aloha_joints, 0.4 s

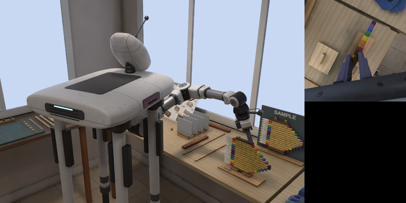R joints 15 107 81 100 86 81 -48, 451 -528 1003, 12 -33 -94, -94 -35 1, 15. Torso joints 573. Base. Camera -920 -713 1665, 83 45 -33, 48 -88 -1
[0.262, 1.873, 1.410, 1.751, 1.507, 1.422, -0.844, 0.13, 0.573, 0.000, 0.000, 0.000]

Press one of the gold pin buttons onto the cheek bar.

[0.264, 1.875, 1.414, 1.750, 1.508, 1.426, -0.848, 0.27, 0.573, 0.000, 0.000, 0.000]
